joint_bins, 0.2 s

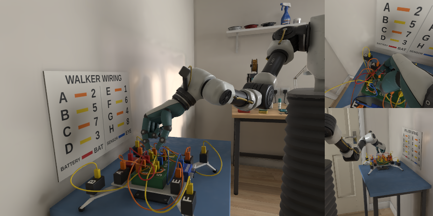R joints 44 8 60 -18 -62 79, 701 -363 145, 49 19 -85, 37 -93 0, 6, tips 15 32 124, 15 61 126, 6 44 75, -10 40 66, -21 39 59. Torso joints 369. Base. Camera 1046 -20 324, -74 -65 -16, -66 75 -4

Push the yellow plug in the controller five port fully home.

127 126 127 126 129 130 16 128 128 128 128 128 128 128 128 128 128 128 128 128 128 128 128 128 128 128
